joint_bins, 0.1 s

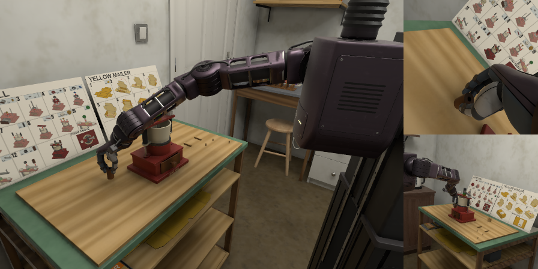R joints 80 5 -117 51 58 -48 82, 656 -23 68, 0 0 -100, 98 -18 0, 14, tips 13 23 104, 20 48 105, 5 50 105, -8 33 51, -18 34 46. Torso joints 721. Base. Camera 238 556 523, 18 -88 -43, -97 -22 5

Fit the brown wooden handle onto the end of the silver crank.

135 130 133 130 133 124 119 1 128 128 128 128 128 128 128 128 128 128 128 127 127 128 127 128 128 128 128
